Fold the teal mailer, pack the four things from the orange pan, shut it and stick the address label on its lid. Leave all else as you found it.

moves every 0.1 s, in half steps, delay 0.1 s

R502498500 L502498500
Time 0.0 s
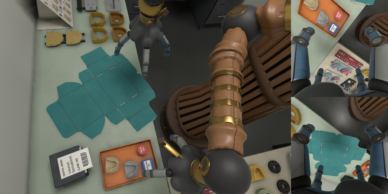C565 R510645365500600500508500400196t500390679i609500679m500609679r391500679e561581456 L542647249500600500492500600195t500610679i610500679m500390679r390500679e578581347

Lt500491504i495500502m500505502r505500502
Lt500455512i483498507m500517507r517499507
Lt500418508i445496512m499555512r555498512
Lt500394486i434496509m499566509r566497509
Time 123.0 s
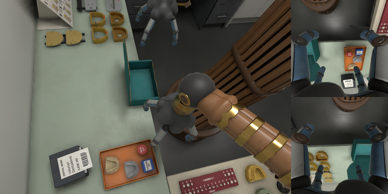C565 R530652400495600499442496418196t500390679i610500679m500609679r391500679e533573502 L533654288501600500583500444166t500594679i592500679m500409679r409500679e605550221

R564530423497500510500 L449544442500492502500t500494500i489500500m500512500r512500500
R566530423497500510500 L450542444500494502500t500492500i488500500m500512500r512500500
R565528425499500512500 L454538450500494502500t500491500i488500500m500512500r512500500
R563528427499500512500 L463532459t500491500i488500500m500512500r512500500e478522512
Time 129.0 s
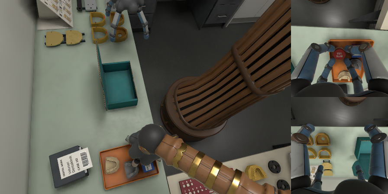C565 R491647406500600500447500415196t500390679i610500679m500609679r390500679e531562502 L516687269501600500587500450049t500534679i534500678m500466679r466500678e599570225

L502506498
hold
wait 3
Lt500495500i495500500m500505500r504500500
Lt500490500i490500500m500511500r510500500
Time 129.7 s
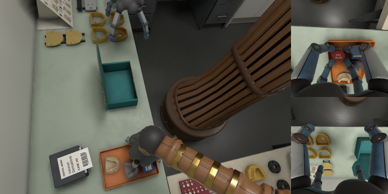C565 R491647406500600500447500415196t500390679i610500679m500609679r390500679e531562502 L516688269500600500587500450047t500533679i533500679m500467679r466500678e599571225

Lt500489500i489500500m500512500r511500500
Lt500494500m500505500r511500500
Lt500496497i493500496m500508495r506500496
Lt500490493i485500491m500517490r514500491
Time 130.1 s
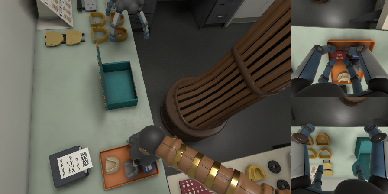C565 R491647406500600500447500415196t500390679i610500679m500609679r390500679e531562502 L516688269500600500587500450038t500528680i529500681m500471681r472500681e599571225

Lt500486491i479500487m500523487r520500487
Li480500489m500520489
L502488500t500487494r518499491
L502474500i482500491
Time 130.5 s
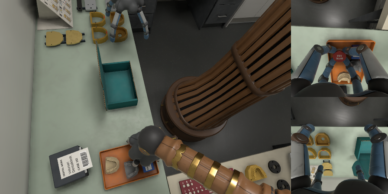C565 R491647406500600500447500415196t500390679i610500679m500609679r390500679e531562502 L516688269500600500587500450034t500527678i527500678m500473678r473501678e599571225

L502460500
L502446502e501468494
L501432506e497460496
L496416516500500500500e494454497
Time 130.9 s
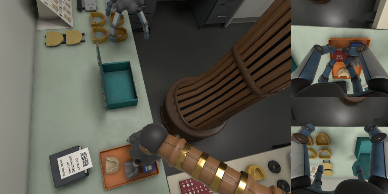C565 R491647406500600500447500415196t500390679i610500679m500609679r390500679e531562502 L516678269500600500587500450034t500527678i527501678m500473678r473501678e601563223

L484424536500500502500e481462506
L472452565500502504500e455484523
L464476586500504504500e437496535
L461488594500504504500
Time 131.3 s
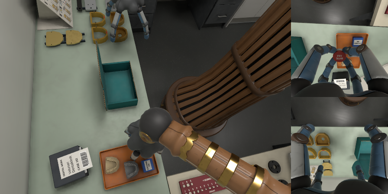C565 R491647406500600500447500415196t500390679i610500679m500609679r390500679e531562502 L511665279498600500586502450034t500527678i527501678m500473678r473501678e593557227

L461494594499502506500
L465498594499502506500e432514550
L469498595e431508554
L469498595500502504500
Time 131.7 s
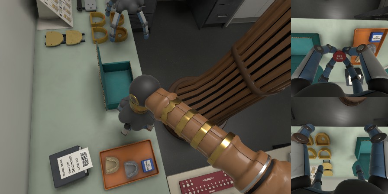C565 R491647406500600500447500415196t500390679i610500679m500609679r390500679e531562502 L502664300494600499585504448034t500527678i527501678m500473678r473501678e579559237

L471500595
L473502595e438514563
L473502595500500502500e440512567
L473500595e443514570
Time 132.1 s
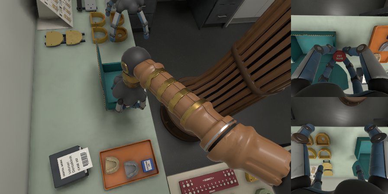C565 R491647406500600500447500415196t500390679i610500679m500609679r390500679e531562502 L495665321493600499585505447034t500527678i527501678m500473678r473501678e566562250

L474502598e447516572
L475502596500502504500e449516576
L475500590m501519491r518500491e455512573
L478500582e461514570
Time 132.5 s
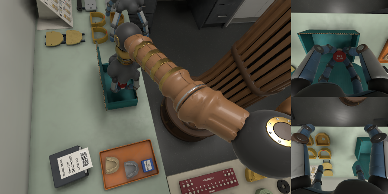C565 R491647406500600500447500415196t500390679i610500679m500609679r390500679e531562502 L489665342492600498584505447034t500527678i527501678m500473678r473501678e554564267

L484500563e471512557
L491500539e481506538
L496498518
L500498504
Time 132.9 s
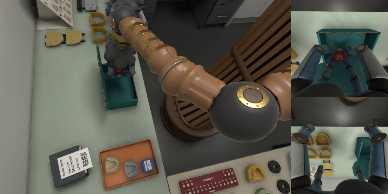C565 R491647407500600500447500415196t500390679i610500679m500609679r390500679e531562502 L485666355492600498584505447034t500527678i527501678m500473678r473501678e550565275

hold
hold
hold
hold
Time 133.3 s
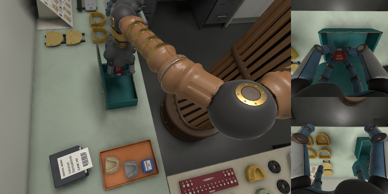C565 R491647406500600500447500415196t500390679i610500679m500609679r390500679e531562502 L485666355492600498584506447034t500527678i527501678m500473678r473501678e550565275

hold
hold
L504498497
hold
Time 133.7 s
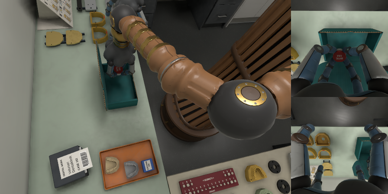C565 R491647406500600500447500415196t500390679i610500679m500609679r390500679e531562502 L485666355492600498584506447034t500527678i527501678m500473678r473501678e550565275

hold
hold
L500510498
L500526498
L500544498
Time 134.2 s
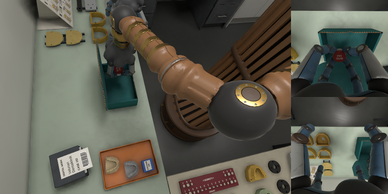C565 R491647406500600500447500415196t500390679i610500679m500609679r390500679e531562502 L485668355492600498584506447034t500527678i527501678m500473678r473501678e550567276

L500556500
L498560500e497536522
L498556498e500532518
L500546498e500530516
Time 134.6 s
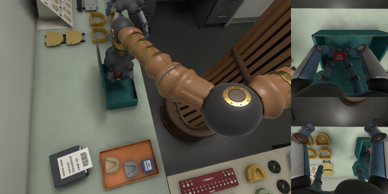C565 R491647406500600500447500415196t500390679i610500679m500609679r390500679e531562502 L484680355492600498584506447034t500527678i527501678m500473678r473501678e550575279

L502534498e501524512
L502522498
L502516498
hold
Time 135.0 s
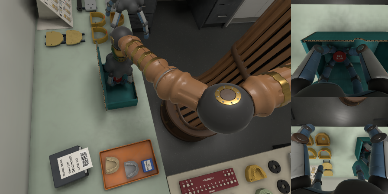C565 R491647406500600500447500415196t500390679i610500679m500609679r390500679e531562502 L483688355492600498584506447034t500527678i527501678m500473678r473501678e550578280

hold
hold
Lt500493497i490500496m500510496r509500496
Lt500499500i499500500m500501500r501500500
Lt500501500i501500500m500499500r499500500
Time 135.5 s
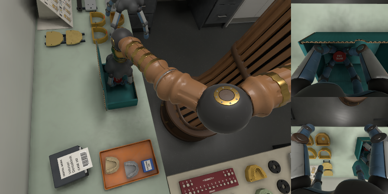C565 R491647406500600500447500415196t500390679i610500679m500609679r390500679e531562502 L483688355492600498584506447035t500527678i528501678m500472679r472501678e550579280

Lt500501499i501500499m500499499r499500499
Lt500502499i501500499m500499499r499500499
Lt500502500i502500500m500498500r498500500
Lt500506500i506500500m500494500r494500500
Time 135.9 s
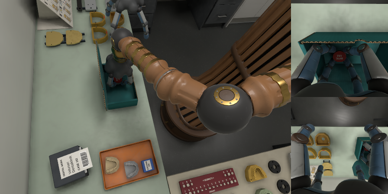C565 R491647406500600500447500415196t500390679i610500679m500609679r390500679e531562502 L483688355492600498584506447041t500530678i530501678m500470678r470501678e550579280

Lr494500500
Lt500504500r496500500
Lt500501501r498499501
hold
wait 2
